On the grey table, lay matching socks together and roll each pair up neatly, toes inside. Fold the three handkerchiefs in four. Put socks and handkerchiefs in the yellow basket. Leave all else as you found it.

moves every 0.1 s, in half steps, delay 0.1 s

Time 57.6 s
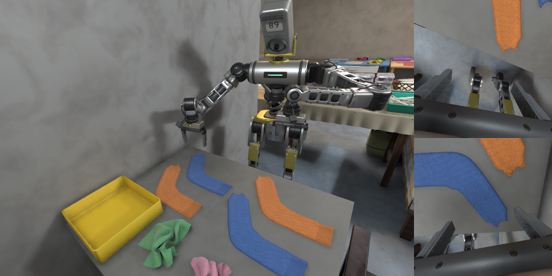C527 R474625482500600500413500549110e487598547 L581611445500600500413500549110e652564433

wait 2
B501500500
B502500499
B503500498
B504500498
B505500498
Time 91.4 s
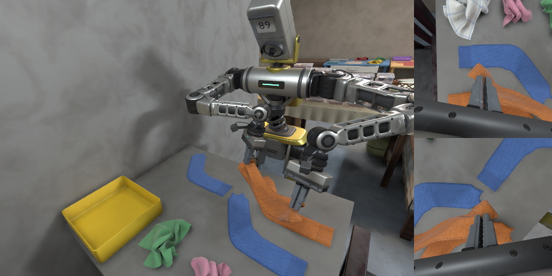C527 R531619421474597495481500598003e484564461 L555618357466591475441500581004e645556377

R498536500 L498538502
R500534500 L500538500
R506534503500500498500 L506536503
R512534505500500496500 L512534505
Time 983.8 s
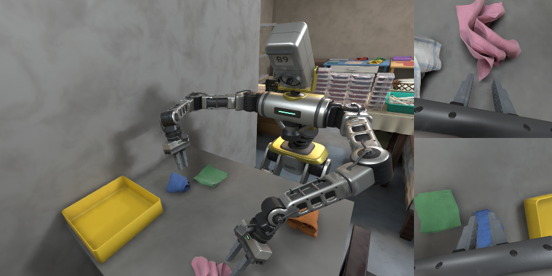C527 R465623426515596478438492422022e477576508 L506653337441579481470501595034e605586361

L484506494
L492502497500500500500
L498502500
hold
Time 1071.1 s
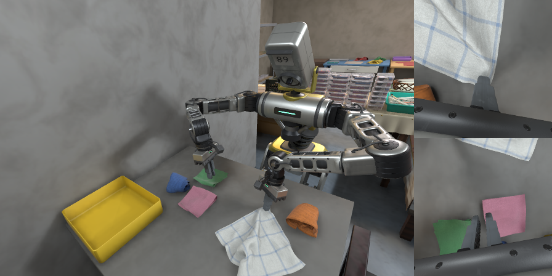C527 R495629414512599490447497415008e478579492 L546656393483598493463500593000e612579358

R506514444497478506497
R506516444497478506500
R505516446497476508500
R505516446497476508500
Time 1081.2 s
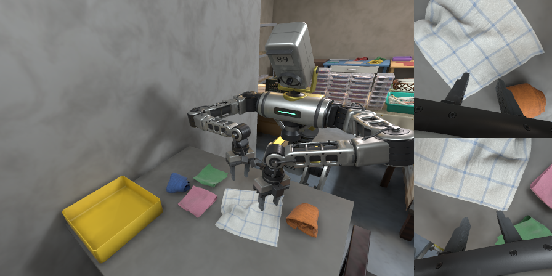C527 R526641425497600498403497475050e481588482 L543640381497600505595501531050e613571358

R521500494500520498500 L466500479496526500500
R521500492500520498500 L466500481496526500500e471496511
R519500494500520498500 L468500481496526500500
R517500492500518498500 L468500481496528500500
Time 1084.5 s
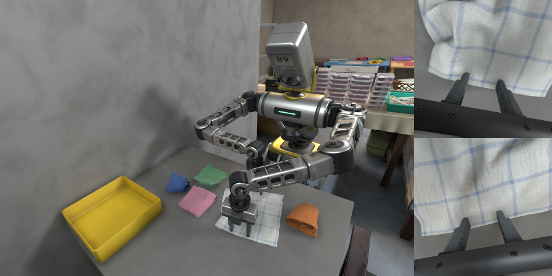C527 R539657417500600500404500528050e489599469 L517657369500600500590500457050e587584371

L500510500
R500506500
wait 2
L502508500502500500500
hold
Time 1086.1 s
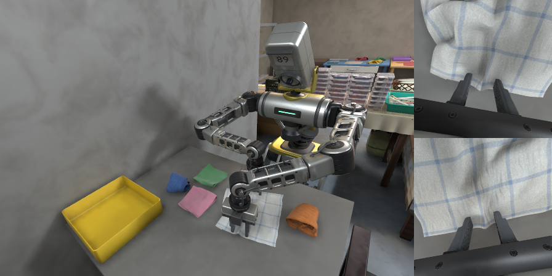C527 R539657417500600499404500529040e489599469 L517657369500600500590500457040e587585371

R500504500502500500496 L500506500500500500496
R500504500502500500496 L500508500500500500496
R498506500500500500496 L500508500500500500496
R498506500500500500496 L500506500502500500496
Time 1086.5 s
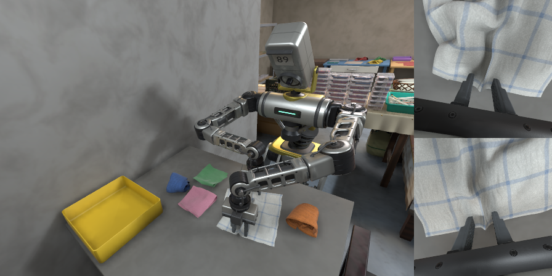C527 R540657417500600500404500529032e489599468 L517657369500600500590500457033e587585371

R498504500500500500496 L500508500502500500496
R500506500500500500496 L500508500500500500496
R500506500500500500496 L500506500500500500496
R500504500500500500496 L500506500500500500496
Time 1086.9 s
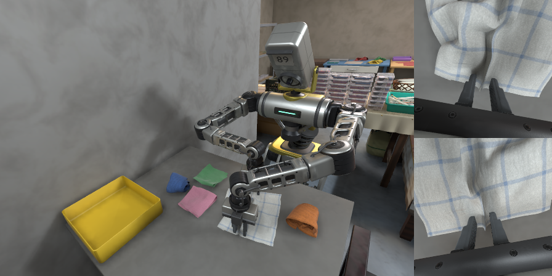C527 R539657417500600499404500529025e489599469 L517657369500600500590500457025e587585371

R500506502500500500496 L500508500500500500496
R498506502500500500496 L500508500500500500496
R498506500502500500496 L500508500500500500496
R500506500502500500496 L500506500502500500496
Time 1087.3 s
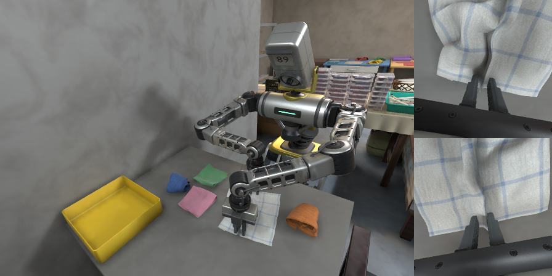C527 R539657417500600499404500529017e489599469 L517657369500600500590500457018e587585371

R500506500500500500496 L500508500502500500496
R500506500500500500496 L500508500500500500496
L500508500500500500497
R498506500500500500497 L500506500500500500497
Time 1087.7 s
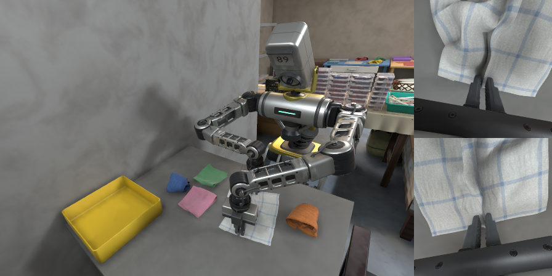C527 R540657417500600499404500529009e489599469 L517657369499600500590501457010e587585371

hold
R500506500500500500497 L502508500500500498497
hold
R500504500
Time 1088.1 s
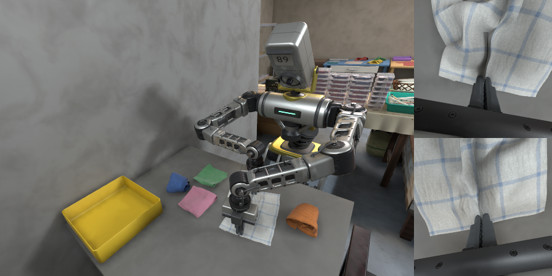C527 R539657417500600499404500529002e489599469 L517657369500600500590500457002e587585371

hold
R500506500
R500506500500500500505 L502506500500500500505
hold
L502508500
hold
hold
hold
R500504500
hold
R500506500
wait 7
R500504500
hold
hold
R500500500 L502502500
R500494502 L502496500
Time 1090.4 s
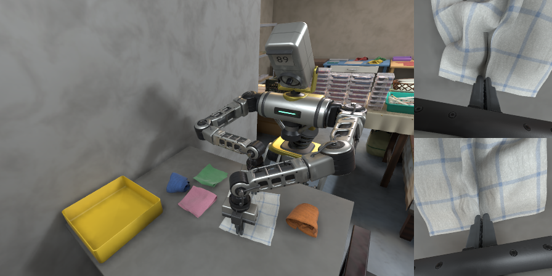C527 R539657417500600499404500529002e489599469 L517657369499600500590500457002e587585371

R500482502500502500500 L500484498
R502472502502504500500 L498472498
R502468502502504500500 L500468500
R502468502500504500500 L500468500
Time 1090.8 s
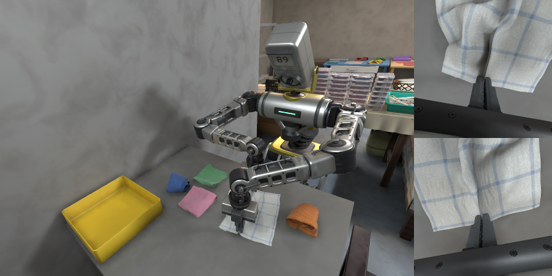C527 R540652417500600500405500530002e489598469 L517653369500600500590500457002e588583370

R500466502500504500500 L500466498500498498500
R500468502500504500500 L500466498
R500468500502504500500 L500468498
R500468502502504500500 L500468498
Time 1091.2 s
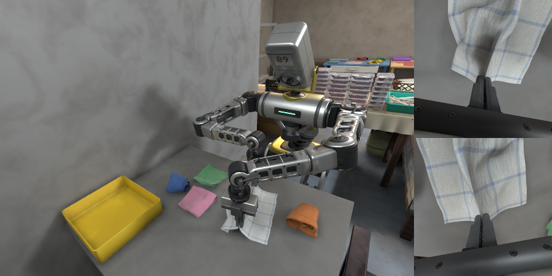C527 R540646418500600500406500533002e488594468 L517646368501600500591499458002e588580370

R502468502 L500468498502498500500
R500468502500502500500 L500468500
R500468502500502498500 L500468498500498500500e504478500
R500468502500502500500 L500468498
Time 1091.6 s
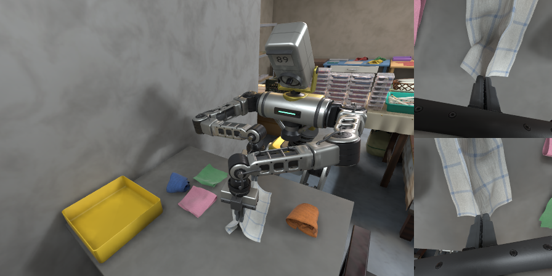C527 R540638418500600501406500535002e488591467 L517638368500600501591500459002e588577370

R500468502500502500500 L500468498500498500500
R500468500500502500500 L500468498
R500468502500502500500 L500468498500498500500
R500468502500502500500 L502468498
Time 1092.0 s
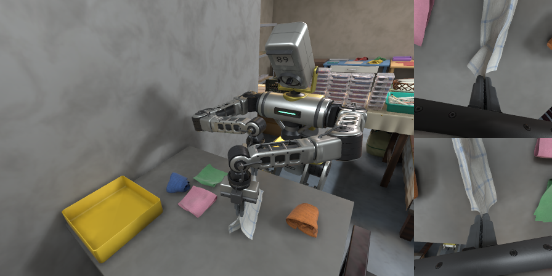C527 R539631418500600501407500536002e488588467 L517631368500600500592500460002e589573370

R500468502500502500500e498476500 L502468500500498500500
R498470502e498464500 L500468498
R498476500500502500500e498468502 L500476498500498500500
R500486500e500474502 L500486500
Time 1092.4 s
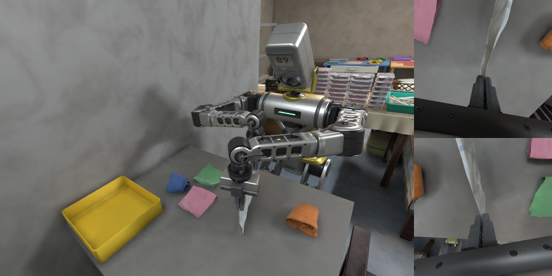C527 R539625419500600500407500537002e487582467 L517625367500600500592500461002e589570370

R500494500
hold
hold
hold
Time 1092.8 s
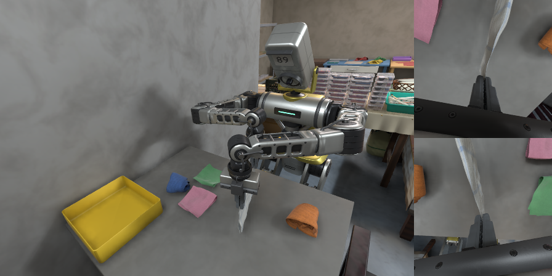C527 R539623419500600500407500538002e487579467 L517624367500600501592500462002e589569370

hold
hold
hold
hold
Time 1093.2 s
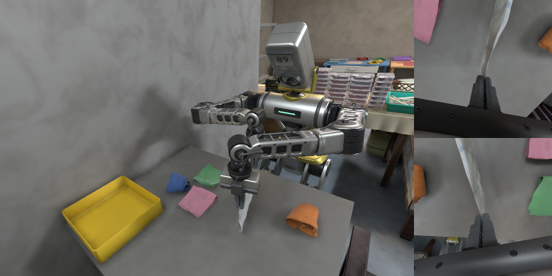C527 R539623419500600500407500538002e487579467 L517623367500600501592500462002e589569370

hold
hold
hold
hold
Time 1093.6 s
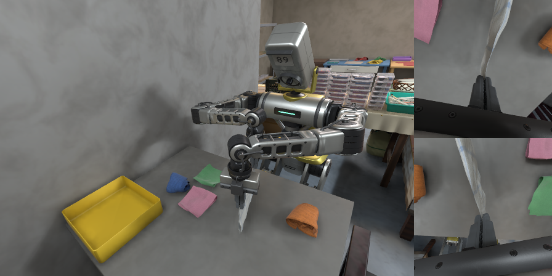C527 R539623419500600500407500538002e487579467 L517624367500600501592500462002e589569370

hold
hold
R500500504500498498500 L506498501500498498500
R501500510498494496500 L514498503498494496500
R502500518499488494500 L527498509499488494500
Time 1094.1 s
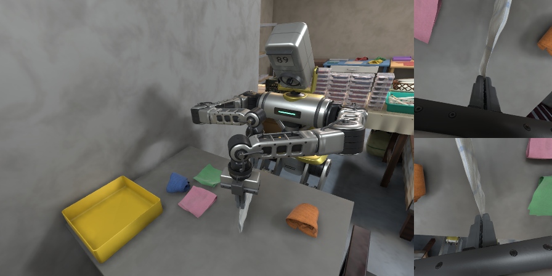C527 R539623419501600500407501537002e487579468 L518623368501600500593499463002e589569370

R504500524499482492500 L539498514497482492500
R503500528497480490500 L543498514497480490500e519482490
R501500528497480488500 L543500516499478488500
R501500526499480488500 L542500518499478488500
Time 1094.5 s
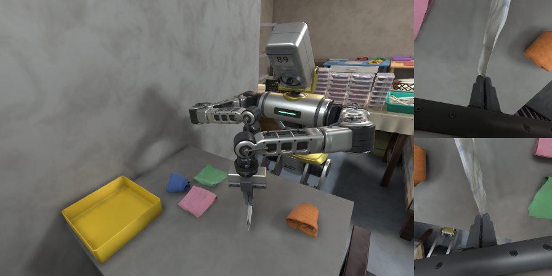C527 R540623424506600499404507526002e484581473 L525623370507600499596493473002e593566368

R504500524499480490500 L542500518497480488500
R502500524497480490500 L543498516497480488500
R502500522497480488500 L542498518499480488500
R502500522499480488500 L540500518499480488500
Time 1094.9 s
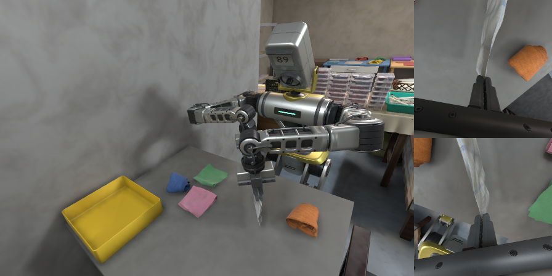C527 R540623430516599499402516510002e482584479 L535623374516599499598484491002e597565366

R502500520499480488500 L540500520499480488500
R502500518501480486500 L540500520501480486500e515492495
R502502518503480486500 L540502520501480486500
R502502518503480486500 L540502520504480484500
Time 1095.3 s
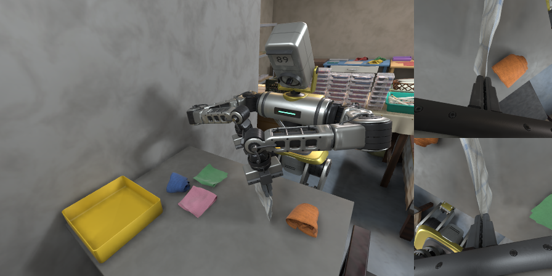C527 R541623434526597502404526495002e480587485 L544623378525597502597475505002e600563365

R502502516503480486500 L540502522504480484500
R502502516503480486500 L540502522504480484500
R502504516504480484500 L540504522503482486500
R501504514504482484500 L540504524503482486500
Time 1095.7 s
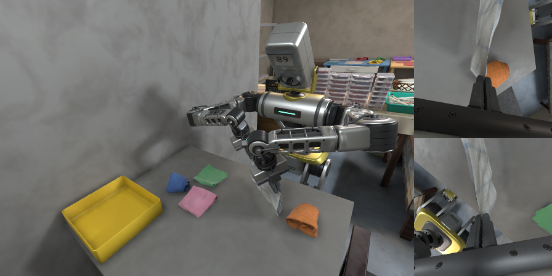C527 R541624438534594508408535483002e480590488 L551623382534594508592465517002e603564363

R501504512503482486500 L538504524504480484500e513498495
R503504512503480486500 L538506524504480484500
R503506512503480486500 L536506524503482486500
R501504508501486490500 L528504517503486488500
